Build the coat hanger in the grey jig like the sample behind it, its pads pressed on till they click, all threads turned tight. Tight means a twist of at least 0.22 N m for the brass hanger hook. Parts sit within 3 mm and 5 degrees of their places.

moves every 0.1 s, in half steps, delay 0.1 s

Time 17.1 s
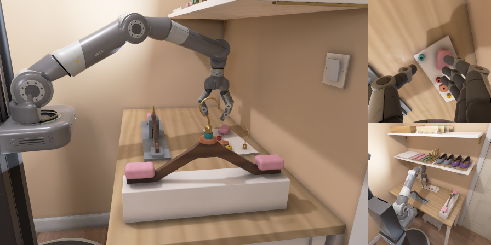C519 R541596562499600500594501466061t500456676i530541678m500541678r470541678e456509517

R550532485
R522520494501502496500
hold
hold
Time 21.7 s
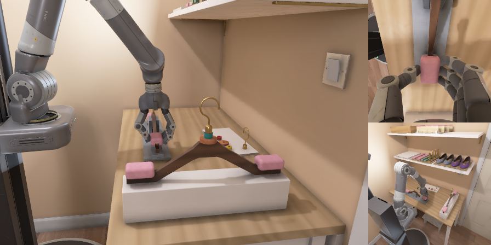C519 R474601501504600501599496516039t500469674i530531678m500531678r470531678e407459482

hold
hold
R500508500
R500514500
R500518500
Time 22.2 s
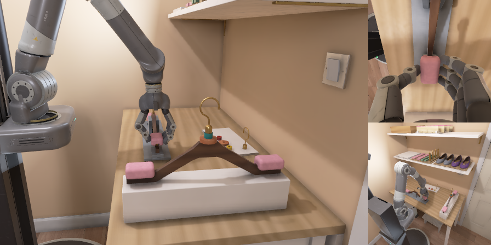C519 R474602501503600501599496516039t500469674i530531678m500531678r470531678e408460482

R500516500
R500510500
hold
hold
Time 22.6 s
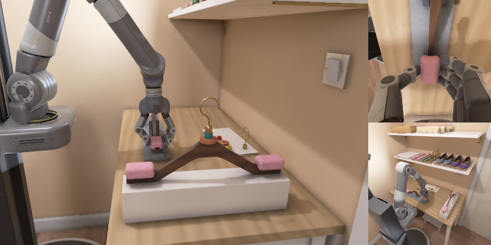C519 R474604501503600501599497516039t500469674i530531678m500531678r470531678e410460482

hold
R500510500
R500520500
R500522500
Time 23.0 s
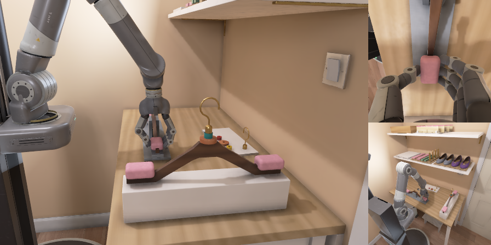C519 R474606501504600501599496516039t500469674i530531678m500531678r470531678e412461482

R499526502
R500532500
R500534500
Ri500478493m500478493r500478493
